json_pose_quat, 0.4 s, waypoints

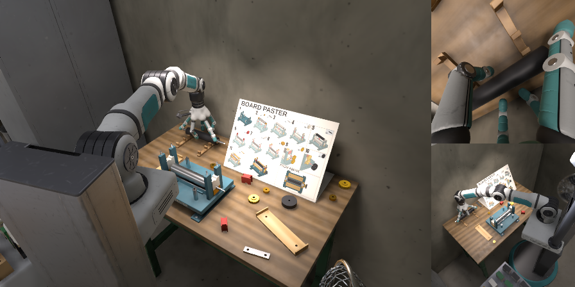R 782 109 46, -1 0 -100, 95 -30 0, 64, tips 0 -40 147, 111 -36 131, 24 33 147, -23 32 147, -113 -36 129. Base. Camera -377 -472 841, 76 34 -56, 35 -93 -9
{"arm": {"position": [0.782, 0.109, 0.046], "rotation": [0.000, -0.808, -0.590, 0.003], "gripper": 0.064, "thumb": [0.000, -0.040, 0.147], "index": [0.111, -0.036, 0.131], "middle": [0.024, 0.033, 0.147], "ring": [-0.023, 0.032, 0.147], "little": [-0.113, -0.036, 0.129]}, "base": [0.000, 0.000, 0.000]}

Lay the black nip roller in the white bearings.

{"arm": {"position": [0.781, 0.109, 0.031], "rotation": [0.000, -0.808, -0.590, 0.002], "gripper": 0.065, "thumb": [0.000, -0.041, 0.146], "index": [0.114, -0.037, 0.128], "middle": [0.024, 0.033, 0.146], "ring": [-0.023, 0.032, 0.146]}}
